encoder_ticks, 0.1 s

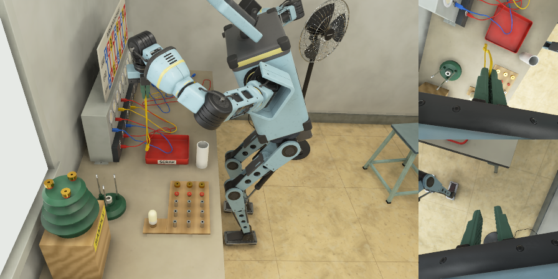R joints 99 145 -104 128 98 -55 -53, 108 -551 103, 22 12 -97, 49 -87 1, 22. L joints 136 55 -82 90 109 -109 -36, 492 328 392, 2 -14 -99, -98 -21 1, 3. Torso joints 425. Base. Camera 317 1439 1117, -4 -77 -64, -100 1 6
3175,3699,863,3510,3166,1427,1442,22,3599,2674,1115,3078,3291,805,1634,3,425,0,0,2048

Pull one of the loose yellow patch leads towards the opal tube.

3176,3699,862,3507,3167,1427,1440,22,3599,2673,1115,3079,3292,805,1636,0,425,-3,-15,2048
